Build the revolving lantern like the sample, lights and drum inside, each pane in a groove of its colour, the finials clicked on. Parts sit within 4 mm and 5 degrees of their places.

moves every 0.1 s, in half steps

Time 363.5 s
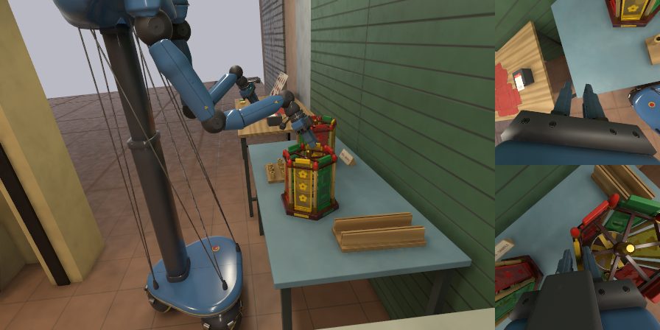C525 R560610524549584475456499410024e459569506 L503591657543585530463547420024e419577599

hold
hold
R491484504
R482468509500500500526
R476460510
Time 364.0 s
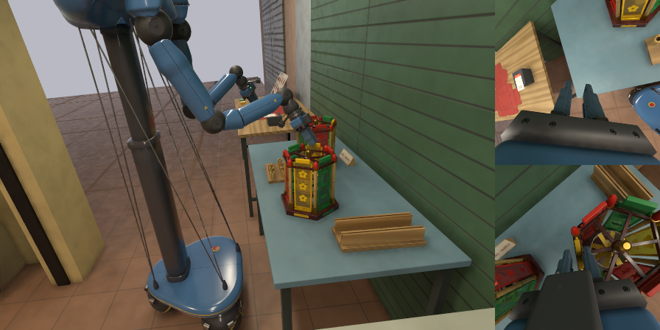C525 R558607525549584475456499410024e458569507 L503591657543585530463547420024e419577599

R472456511
R457458501
R439464489
R422468479
R414468473
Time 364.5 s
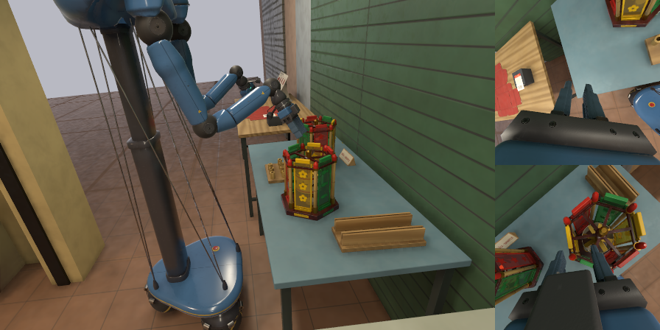C525 R544596524549584476456499410050e448573504 L503591657543585530463547420024e419577599

R416470472
R423472475
R437478479
R455484485
R475492492
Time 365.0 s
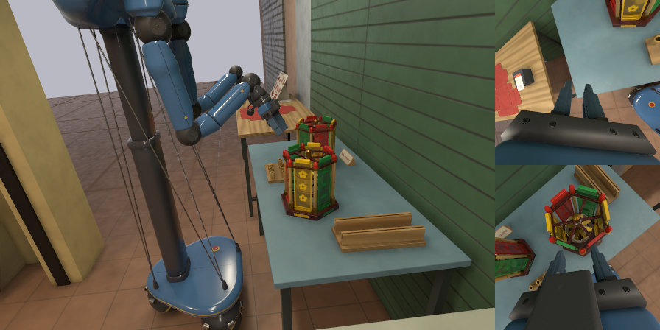C525 R526590518549584476456500410050e435576497 L503591657543585530463547420024e419577599

R491498496
hold
hold
hold
hold
